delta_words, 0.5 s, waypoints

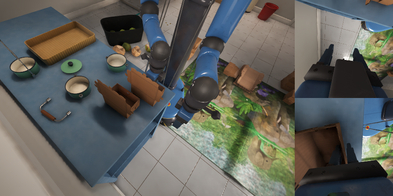R 86 563 436, 0 100 1, 60 -1 80, 21. L 195 520 226, 0 100 0, 59 0 81, 64. Base. Camera 593, 9 85 53, 99 -10 0

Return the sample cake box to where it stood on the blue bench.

R left 1 up 21 away 1 tipaway 0 open 9 L right 0 B500500500
